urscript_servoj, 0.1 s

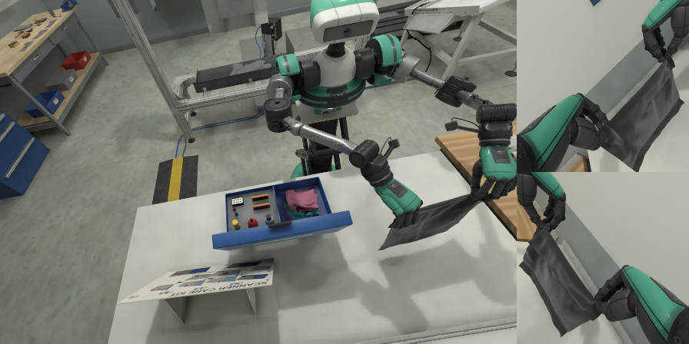R joints 104 19 -89 57 -93 46 -171, 714 -19 1133, 23 13 -96, 82 51 26, 0, tips 14 38 124, 21 50 125, 4 49 126, -13 47 121, -27 49 109. L joints 80 40 -51 80 58 -65 16, 684 201 1135, 26 -8 -96, -93 26 -27, 0, tips 16 -40 123, 21 -54 125, 4 -55 125, -12 -51 121, -28 -52 109. Torso joints 281. Base. Camera 974 -364 1781, -62 -4 -78, 12 98 -14
servoj([1.8154, 0.3307, -1.5536, 0.9895, -1.6155, 0.8040, -2.9849]) # right
rq_move(255) # right
set_thumb([0.014, 0.038, 0.124]) # right
set_index([0.021, 0.050, 0.125]) # right
set_middle([0.004, 0.049, 0.126]) # right
set_ring([-0.013, 0.047, 0.121]) # right
set_little([-0.027, 0.049, 0.109]) # right
servoj([1.3990, 0.6932, -0.8842, 1.3883, 1.0152, -1.1368, 0.2752]) # left
rq_move(255) # left
set_thumb([0.016, -0.040, 0.123]) # left
set_index([0.021, -0.054, 0.125]) # left
set_middle([0.004, -0.055, 0.125]) # left
set_ring([-0.012, -0.051, 0.121]) # left
set_little([-0.028, -0.052, 0.109]) # left
set_torso([0.281])
set_base([0.000, 0.000, 0.0000])

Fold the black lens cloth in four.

servoj([1.8125, 0.3217, -1.5551, 0.9743, -1.6233, 0.7921, -2.9818]) # right
set_thumb([0.016, 0.052, 0.119]) # right
set_index([0.020, 0.039, 0.121]) # right
set_middle([0.004, 0.044, 0.123]) # right
servoj([1.3953, 0.6883, -0.8845, 1.3793, 1.0064, -1.1199, 0.2718]) # left
set_thumb([0.017, -0.049, 0.119]) # left
set_index([0.020, -0.048, 0.123]) # left
set_middle([0.005, -0.052, 0.124]) # left
set_ring([-0.012, -0.050, 0.121]) # left
set_base([0.000, 0.000, -0.0002])
